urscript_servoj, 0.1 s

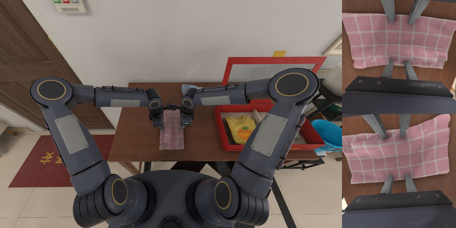R joints 10 45 38 108 -51 52 -31, 423 -60 19, 0 12 -99, 100 0 0, 32. L joints 17 52 51 109 -62 60 -22, 418 54 19, 0 -12 -99, -100 -1 0, 32. Torso joints 426. Base. Head 0 54. Camera 46 0 650, 58 0 -81, 0 -100 0
servoj([0.1667, 0.7874, 0.6566, 1.8915, -0.8976, 0.9041, -0.5342]) # right
rq_move(181) # right
servoj([0.3053, 0.9043, 0.8926, 1.9017, -1.0846, 1.0497, -0.3770]) # left
rq_move(182) # left
set_torso([0.426])
set_base([0.000, 0.000, 0.0000])
set_head([0.0011, 0.9479])

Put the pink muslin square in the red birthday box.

servoj([0.1657, 0.7924, 0.6518, 1.8928, -0.9030, 0.8985, -0.5314]) # right
servoj([0.3017, 0.9102, 0.8870, 1.9019, -1.0906, 1.0450, -0.3721]) # left
set_base([0.000, 0.000, -0.0001])
set_head([0.0025, 0.9485])
